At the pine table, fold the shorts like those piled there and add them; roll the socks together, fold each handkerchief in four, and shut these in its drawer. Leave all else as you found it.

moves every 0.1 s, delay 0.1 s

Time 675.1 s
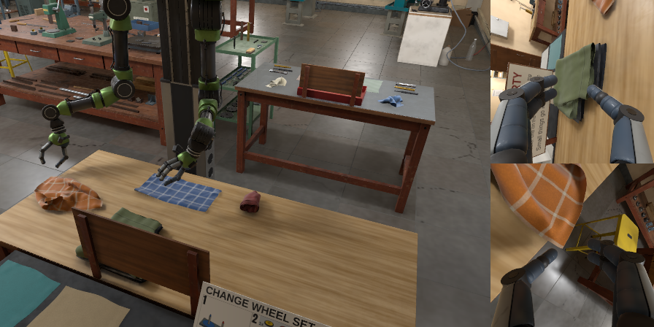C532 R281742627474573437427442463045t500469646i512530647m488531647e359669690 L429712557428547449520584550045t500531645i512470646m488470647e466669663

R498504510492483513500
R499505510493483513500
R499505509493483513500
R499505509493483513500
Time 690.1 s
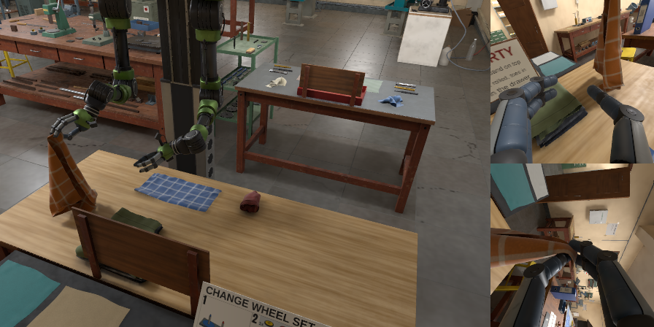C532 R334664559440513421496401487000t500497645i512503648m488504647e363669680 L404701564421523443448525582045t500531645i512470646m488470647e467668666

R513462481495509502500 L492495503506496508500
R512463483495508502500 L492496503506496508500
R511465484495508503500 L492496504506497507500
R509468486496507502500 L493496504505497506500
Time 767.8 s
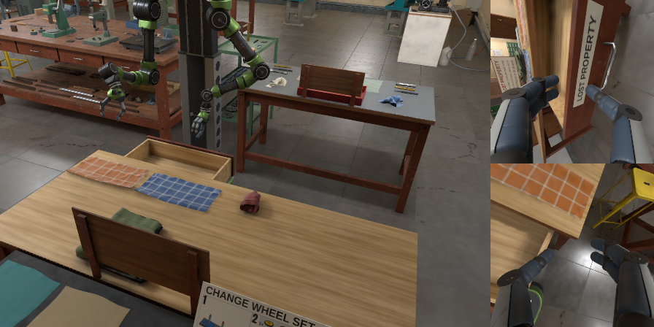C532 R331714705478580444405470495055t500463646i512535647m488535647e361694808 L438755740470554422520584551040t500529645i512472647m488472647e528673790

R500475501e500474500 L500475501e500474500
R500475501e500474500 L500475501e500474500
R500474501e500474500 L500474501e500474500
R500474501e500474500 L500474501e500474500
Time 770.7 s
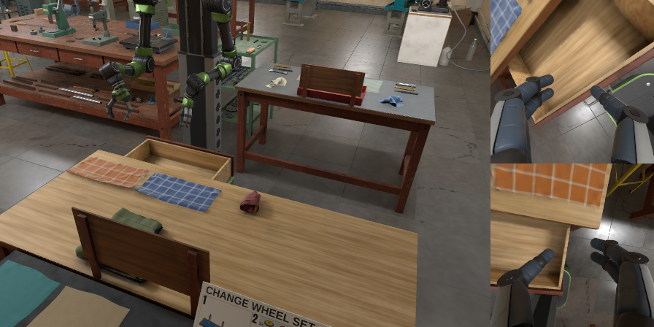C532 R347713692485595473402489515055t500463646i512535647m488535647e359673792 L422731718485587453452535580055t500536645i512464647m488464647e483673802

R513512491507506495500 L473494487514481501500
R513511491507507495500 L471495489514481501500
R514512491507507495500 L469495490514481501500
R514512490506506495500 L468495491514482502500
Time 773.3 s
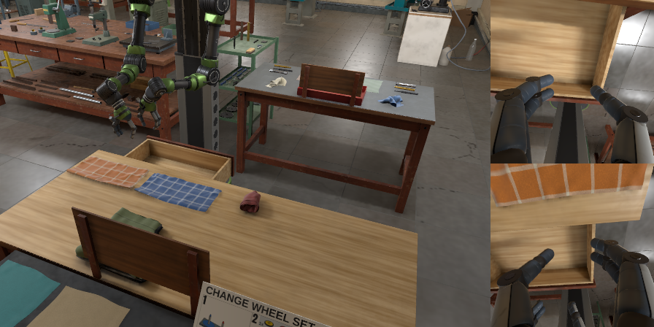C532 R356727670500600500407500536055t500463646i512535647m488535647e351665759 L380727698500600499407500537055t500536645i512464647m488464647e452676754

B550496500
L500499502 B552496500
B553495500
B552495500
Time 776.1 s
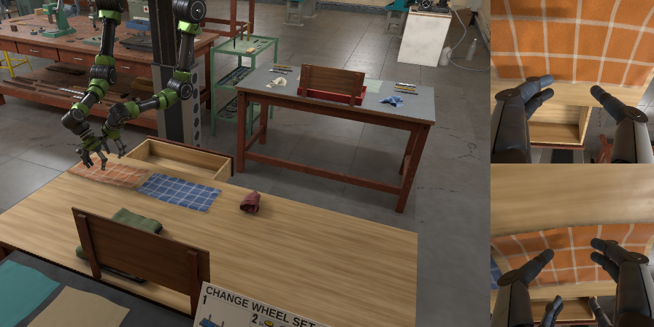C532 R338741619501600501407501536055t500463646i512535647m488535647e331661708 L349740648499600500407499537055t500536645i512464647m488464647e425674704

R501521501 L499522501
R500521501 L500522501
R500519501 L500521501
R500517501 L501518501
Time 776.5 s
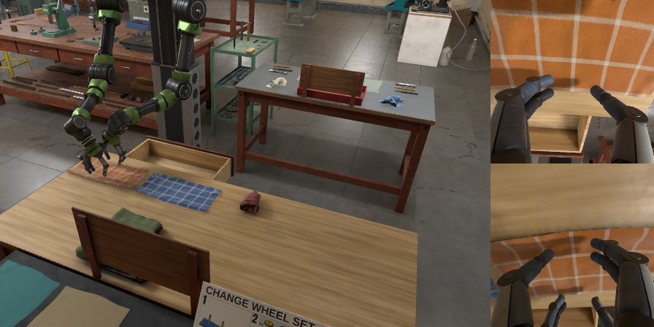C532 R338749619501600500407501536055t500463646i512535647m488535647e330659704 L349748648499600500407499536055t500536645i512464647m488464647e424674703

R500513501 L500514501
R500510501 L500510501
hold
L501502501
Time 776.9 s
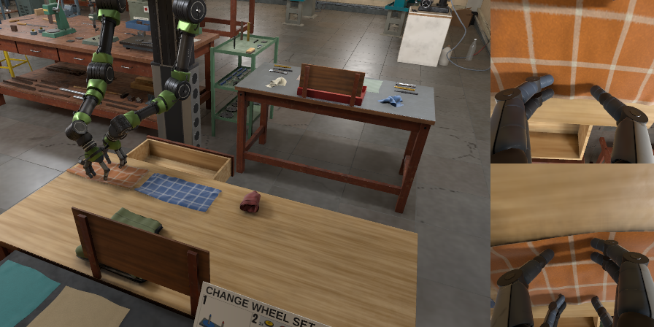C532 R338753619501600500407501536055t500463646i512535647m488535647e330656701 L348753648499600500407499536055t500536645i512464647m488464647e423674702

Rm500501500
R501501502i500501500
hold
hold
Lm500499500
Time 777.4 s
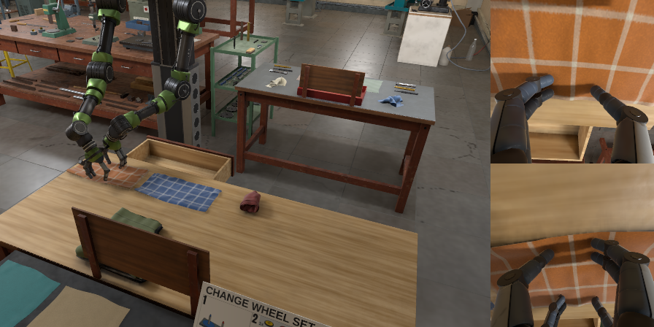C532 R338753619500600500407500536055t500463646i512536646m488536646e330656701 L349753648499600500407499536055t500536645i512464647m488465646e423674702

L501502501
R501502503501500501500 L501503502500500498500
R501503503 L501504502
Rm500501501
Rt500499500 Li500499500
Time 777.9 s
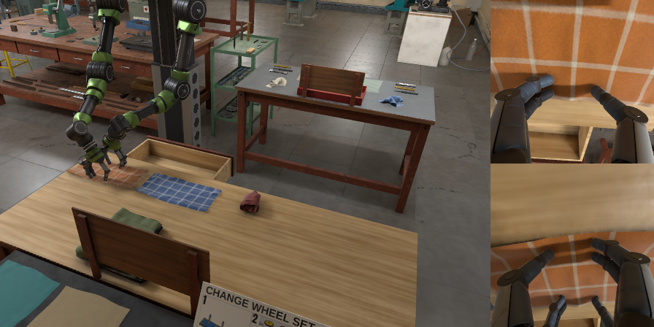C532 R338754618499600500407499536055t500464645i512536646m488536647e330656700 L348753648501600500407501536055t500536645i512464646m488464646e422674701

Lt500501501m500499501
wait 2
Rt500505500i500495500m500495500 Lt500495500i500505500m500505500
L501503502
hold
Rt500505500i500495500m500495500 Lt500495500i500505500m500505500
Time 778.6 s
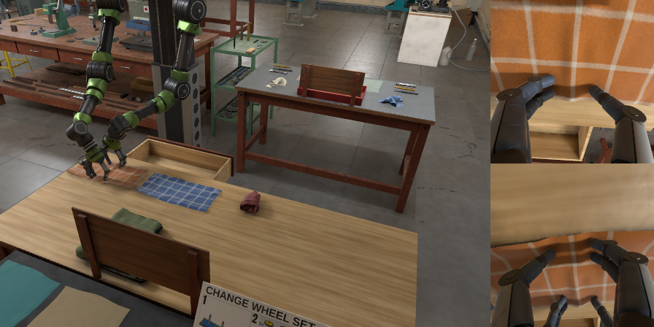C532 R338754619499600500407499536049t500467645i512533646m488533647e330656700 L348753648501600500407501536049t500533645i512468646m488467646e422674701

Rt500505500i500495500m500495500 Lt500495500i500505500m500505500
Rm500495500 Li500505500
Rt500505500i500495500m500495500 Lt500495500i500505500m500504500
Rt500505500i500495500m500495500 Li500505500m500504500
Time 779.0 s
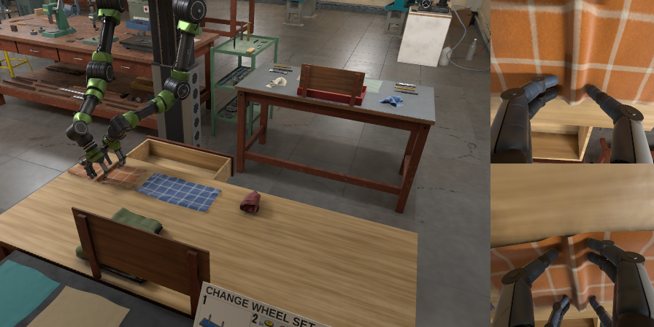C532 R338754619499600500407499536041t500471645i512529646m488529646e330656700 L348753648501600500407500536041t500529645i512472646m488471646e422674701

Rm500495500 Lt500496500i500505500m500504500
Rt500505500i500495500m500495500 Lt500496500i500505500m500504500
Rt500504500m500495500 Lt500496500i500505500m500504500
Rt500504500i500496500m500495500 Lt500496500i500505500m500504500
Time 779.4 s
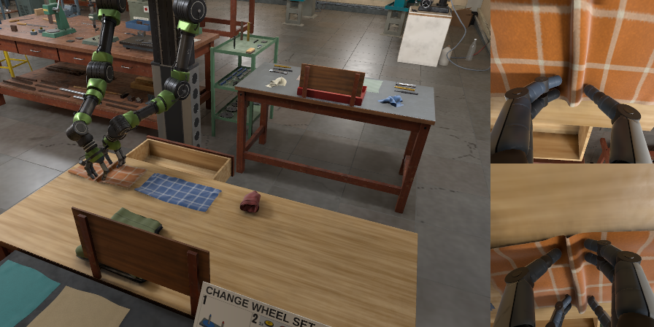C532 R338754619499600500407499536031t500476645i512524646m488524646e330656700 L348753648500600500407500536032t500526645i512477646m488475646e422674701

Rt500504500i500496500m500496500 Lt500496500i500505500m500504500
R500502503500501501500t500504500i500496500m500496500 Lt500496500i500505500m500504500
Rt500504500i500496500m500496500 Lt500496500i500505500
Rt500504501i500496501m500496501 Lt500496500i500505500m500504500
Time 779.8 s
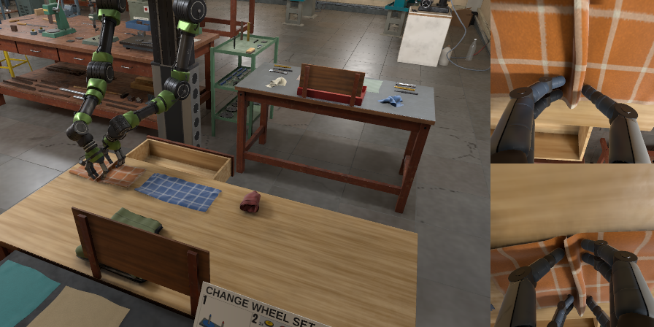C532 R338754619499600500407499537022t500481645i512520646m488520646e330656701 L348753648501600500407500536023t500522645i512482646m488480646e422674701

Ri500496501m500496501 Li500505500
Rt500504500i500496500m500496500 Lt500496501m500503501
Rt500505500i500495500m500494500 Li500505500m500503500
Rt500505500i500494500m500494500 Lt500496500i500505500m500504500
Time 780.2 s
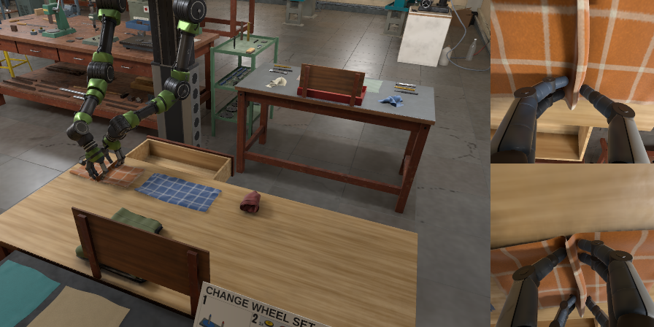C532 R338754619499600500407499537013t500485645i512516647m488516647e330656701 L348753648500600500407500536017t500518646i512487647m488483646e422674701

Rt500504500 Lt500495500i500505500m500505500
Rt500504500i500495500m500495500 Lt500499500i500505500
Rt500505500i500495500m500495500 Li500505500m500504500
Ri500495500m500495500 Lt500501500i500506500m500504500
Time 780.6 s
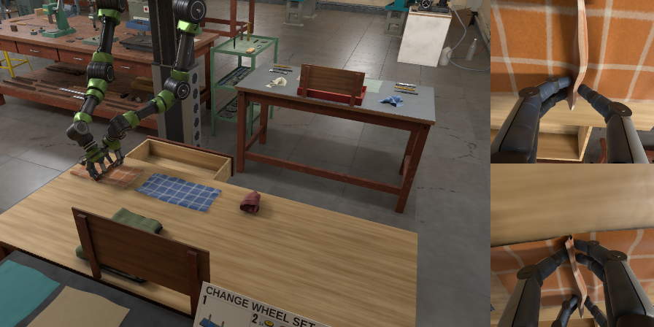C532 R338753619499600500407499537003t500490645i512510647m488510647e330656701 L348753648500600500407500536011t500517646i512491647m488487646e422674701

Rt500505500i500495500m500495500 Li500506500m500504500
Rt500501500i500494500m500494500 L502503501500501499500i500506499m500504500
Ri500498499m500494499 Li500506499m500505500
Rt500508496i500493497m500494497 Li500505499
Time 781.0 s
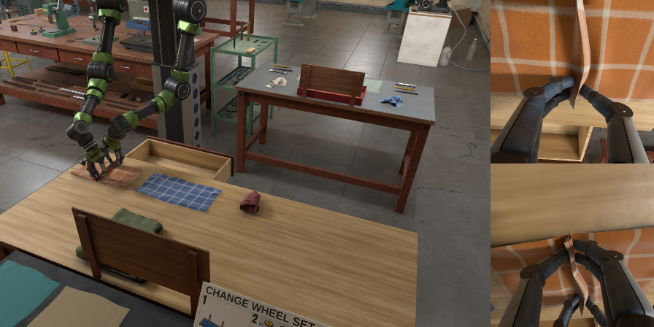C532 R338753619499600500407499537001t500490646i512508648m488508648e330656701 L348753648501600500407501537007t500518646i512495647m488492646e422674701

Rt500519490i500485493m500486493 L501503502500500499500m500505500
Rt500528483i500478488m500479488 Lm500505500
Rt500530481i500476487m500477487 Lm500505500
Rt500529482m500477488 Lt500499500i500501500m500501500
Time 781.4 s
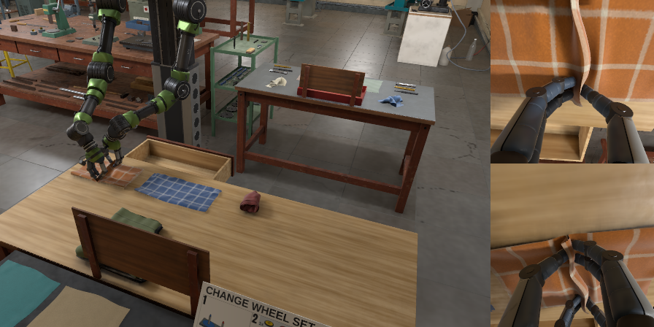C532 R338754619499600500407499537000t500492645i512507646m488507646e330656701 L348753648501600499407501536004t500518646i512497647m488497647e422674701

Lt500488495i500510495m500507496
Lt500478489i500518490m500515491
Lt500472485i500523487m500520488
R500502502 Li500521488
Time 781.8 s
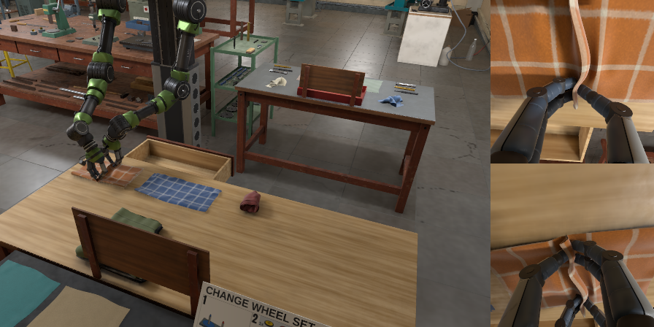C532 R338754619499600500407499537000t500492645i512507646m488507646e330657701 L348754648501600499407501536000t500514644i512499646m488499645e422674701

hold
hold
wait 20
R500500502 L501501502
R500498502 L501499502
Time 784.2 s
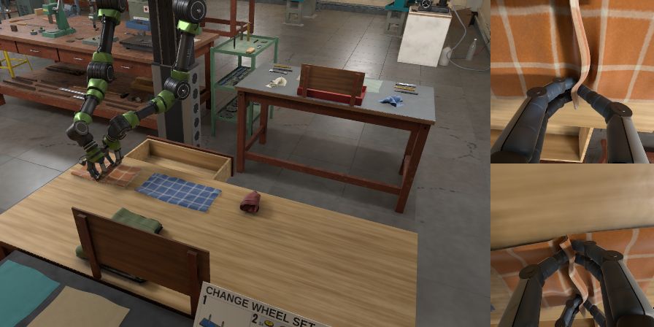C532 R338754619499600500407499537000t500492645i512507646m488507646e330657701 L348754648501600499407501536000t500514644i512499646m488500645e422674701

R500496502 L501496503
R500492502 L501493503
R500488501 L501489502
R500485501 L501486502
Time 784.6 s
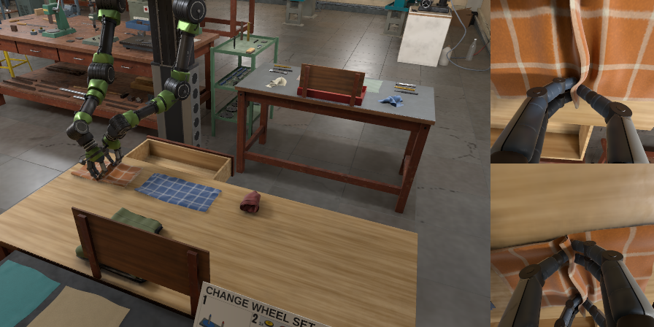C532 R338752619499600501407499537000t500492645i512506646m488507646e331659703 L349752648501600500407502536000t500514644i512499646m488500645e423674702

R500484501 L501484502
R500482501i500478489 L500483501
R500480500 L500481501m500517490
R500480500 L500480501
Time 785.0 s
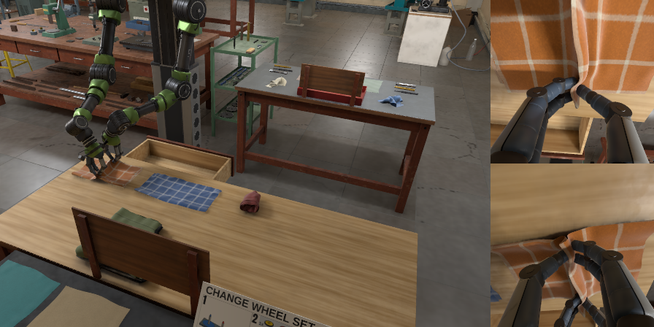C532 R338746619499600500407499537000t500492645i512506646m488507646e331661707 L349746648501600500407501537000t500514644i512499646m488500645e424674703

R500480501 L500480501
R500479501 L501480501
R500479501 L501480501
R500479501 L501480501
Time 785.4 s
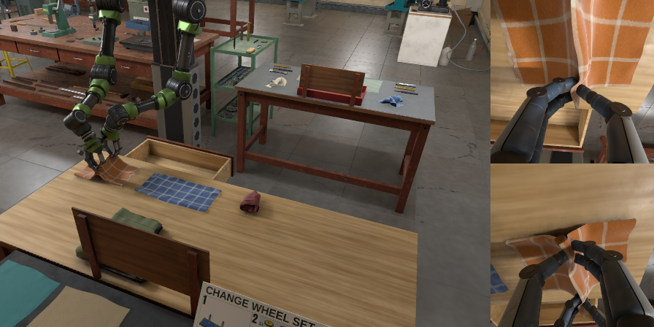C532 R338739619499600500407499537000t500492645i512506646m488507646e331663709 L349739648501600500407501536000t500514644i512499646m488500645e425674704

R500479500 L500480501
R500480500 L500480501
R501480500 L500480502
R501480501 L500480502
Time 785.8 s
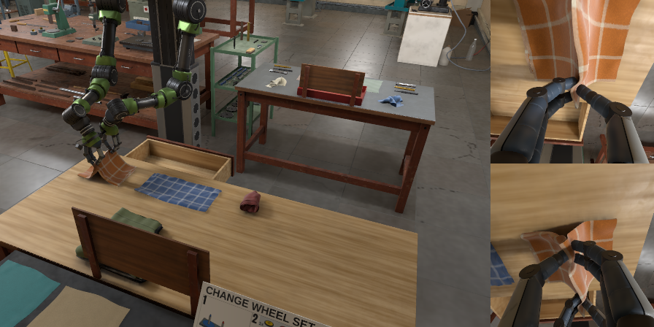C532 R338732619499600500407499537000t500492645i512506646m488507646e331663711 L349732648501600499407501536000t500514644i512499646m488500645e425674704

R501479501 L501480502
R500479501 L500480501
R500479501 L500480501
R500480500 L500480501
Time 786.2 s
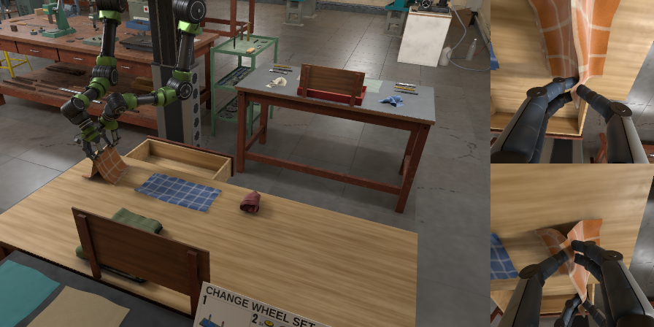C532 R338725619499600500407499537000t500492645i512506646m488507646e332664712 L349725648501600500407501536000t500514644i512499646m488500645e425674704

R500480500 L501480501
R500480500 L501480501
R501479501 L501480501
R501479501 L500479501
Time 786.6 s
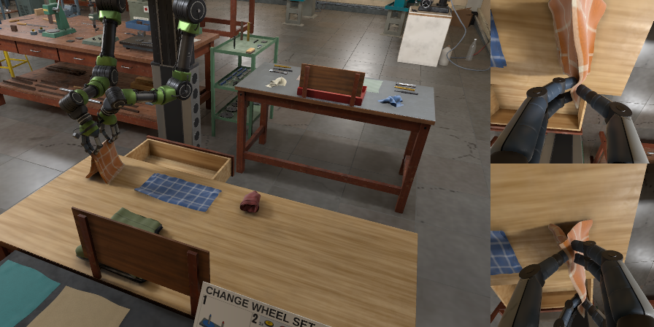C532 R338718619499600500407499537000t500492645i512506646m488507646e332664712 L349718648501600499407501536000t500514644i512499646m488500645e424674703

R501479501 L500480502
R500480500 L500480501
R500482500 L500482501
R500484500 L500484501
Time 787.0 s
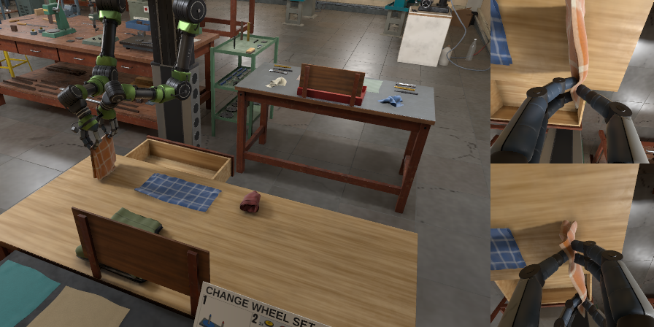C532 R338712619499600500407499537000t500492645i512506646m488507646e332664711 L349712648501600499407501536000t500514644i512499646m488500645e423674703

R500487501 L500487501
R500488501 L500489501
R501491501 L501491502
R501493501 L501494502
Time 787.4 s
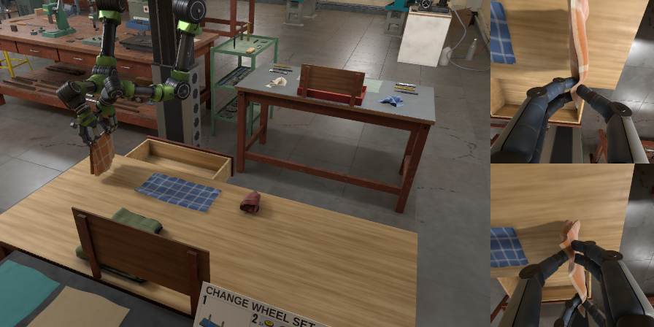C532 R338708619499600500407499537000t500492645i512506646m488507646e331663711 L349708648501600500407502536000t500514644i512499646m488500645e423674702

L501496501
L500498501
hold
hold
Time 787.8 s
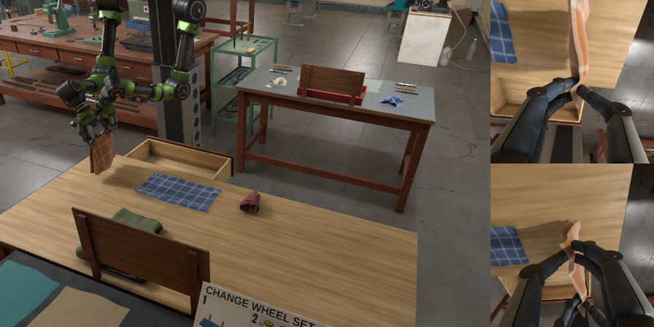C532 R338707619499600500407499537000t500492645i512506646m488507646e332663711 L349707648502600500407502536000t500514644i512499646m488500645e422674702

hold
hold
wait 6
B497501500
B488504500
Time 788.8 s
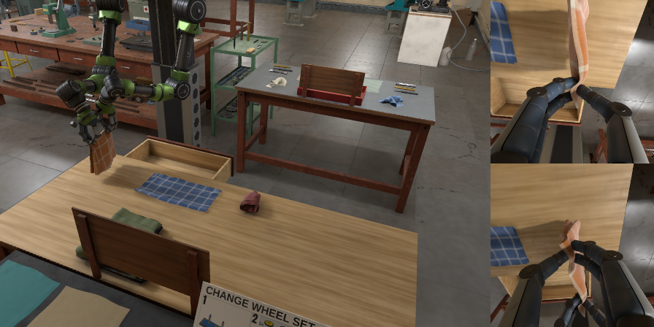C532 R338707619499600501407499537000t500492645i512506646m488507646e332663711 L349707648502600500407502536000t500514644i512499646m488500645e423674702

B476509499
B464514499
B454518499
B447520499
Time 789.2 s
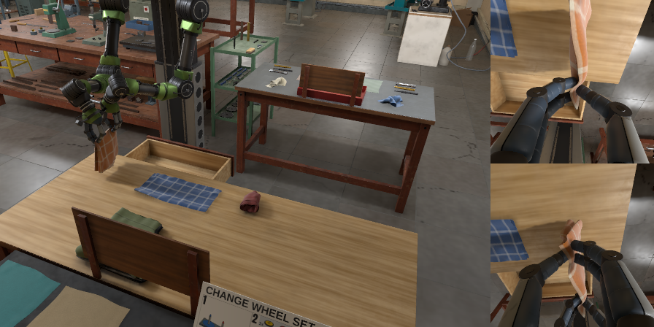C532 R345707628499600501407499537000t500492645i512506646m488507646e342664723 L356707657502600500407502537000t500514644i512499646m488500645e433674714

R502498501 B444521499
B443522499
B445521499
B451519499
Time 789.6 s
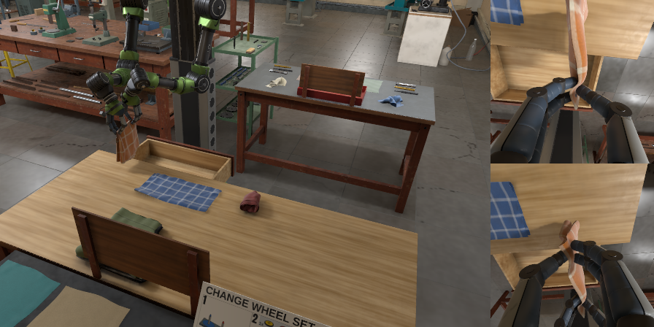C532 R364707649499600500407499537000t500492645i512506646m488507646e360663743 L375707678501600499407502537000t500514644i512499646m488500645e451674733

B459516499
B468512499
B479508499
B491503500
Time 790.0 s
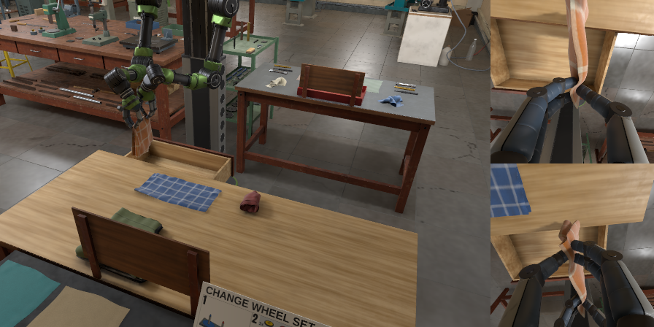C532 R376706663498600500407498538000t500492645i512506646m488507646e370663754 L387706691501600499407501537000t500514644i512499646m488500645e461674744

hold
hold
hold
hold
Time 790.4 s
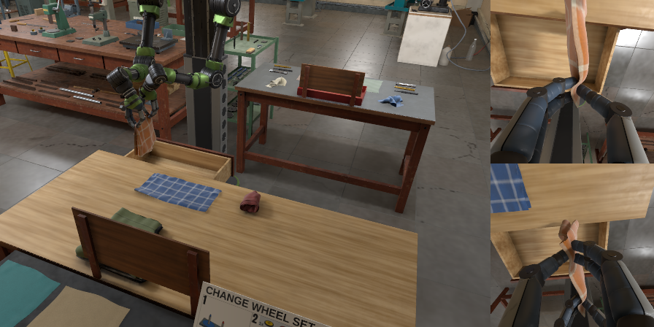C532 R375707662499600501407499538000t500492645i512506646m488507646e370663754 L387707691502600500407502537000t500514644i512499646m488500645e461674745

hold
hold
hold
hold
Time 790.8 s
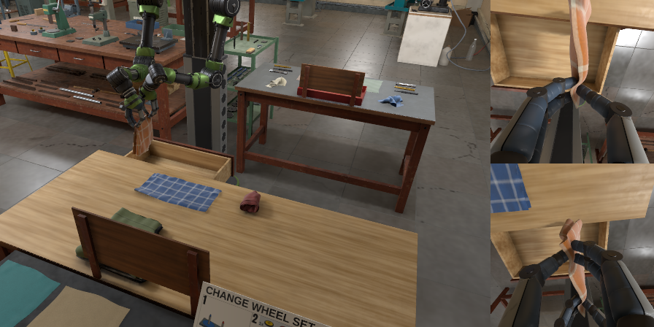C532 R376707663499600500407499538000t500492645i512506646m488507646e370663755 L387707692501600499407502537000t500514644i512499646m488500645e461674745

hold
hold
hold
hold
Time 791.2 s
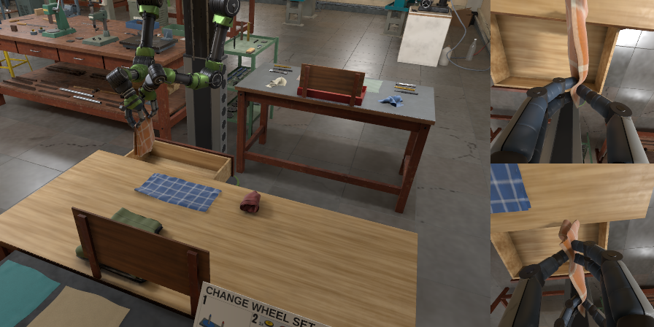C532 R376707663499600501407499538000t500492645i512506646m488507646e370663755 L387707692502600500407502537000t500514644i512499646m488500645e461674745

L501499501
hold
hold
hold
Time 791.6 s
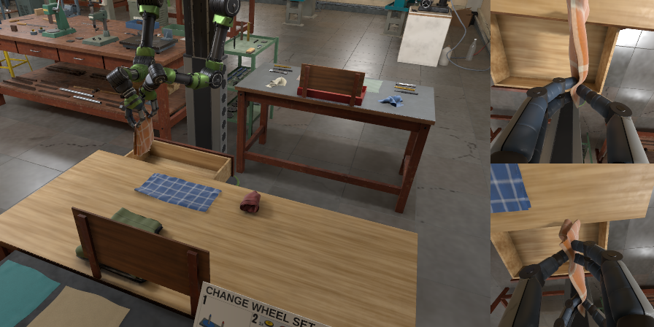C532 R376707663499600500407499538000t500492645i512506646m488507646e370663755 L387707692502600500407502537000t500514644i512499646m488500645e461674745

R499500503 L499500504
R498500507 L498500507
R496500512 L496500512
R494501515 L494501516
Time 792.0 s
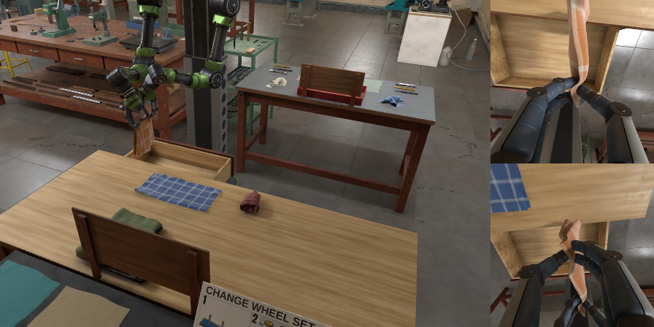C532 R376707664499600500407499538000t500492645i512506646m488507646e370664756 L387707693502600500407502537000t500514644i512499646m488500645e461674746

R492501519 L492502520
R491502522 L490502523
R490502524 L490502524
R490502524 L490502525
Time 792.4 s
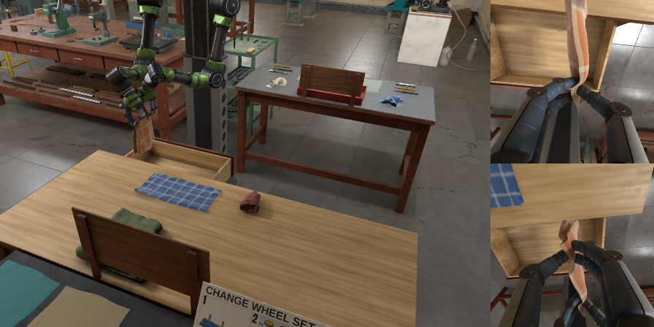C532 R373708671499600500407499538000t500492645i512506646m488507646e370667762 L384708699502600499407502537000t500514644i512499646m488500645e462674748

R489502524 L490502525
R490502524500499500500 L490502525
R490502524 L489502525
R489502524 L490503525
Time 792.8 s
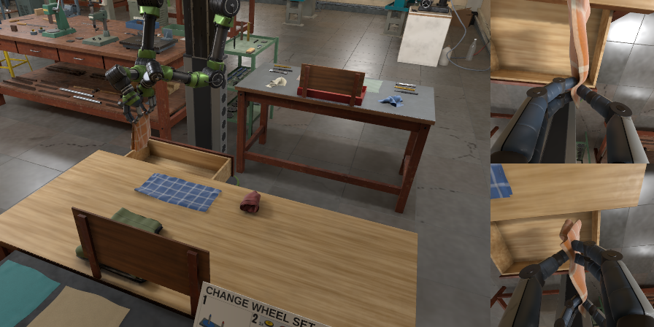C532 R369709679499600500407499537000t500492645i512506646m488507646e369671769 L380709708502600499407502537000t500514644i512499646m488500645e463675751

R489502524 L490503525500499501500
R490502524 L490503525
R490502524 L490502525
R490503524 L490502524500500500500
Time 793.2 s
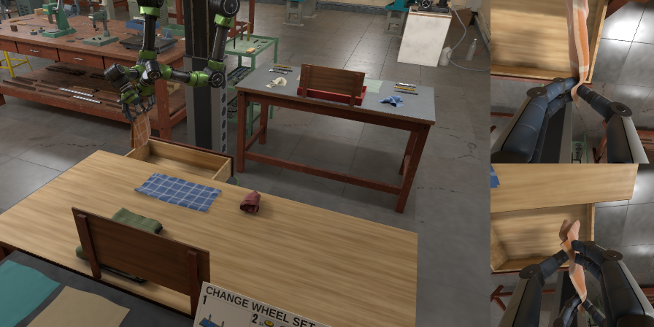C532 R365710687499600500407499537000t500492645i512506646m488507646e370673777 L376710716501600499407501536000t500514644i512499646m488500645e464675754

R491502522 L491502522
R492502519 L492502520
R494501515 L494501516
R496500510 L496500511
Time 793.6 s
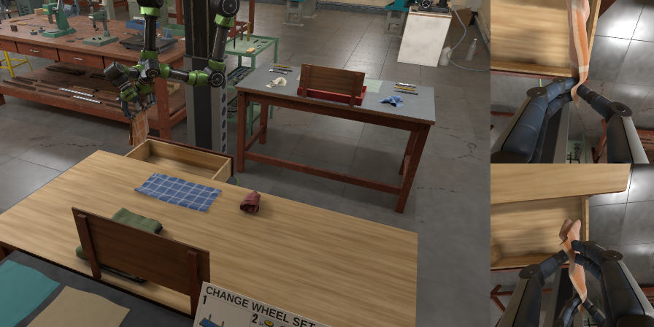C532 R362711694499600500407499537000t500492645i512506646m488507646e370674782 L373711723502600499407502536000t500514644i512499646m488500645e464675755

R498500506 L498500507
hold
hold
hold
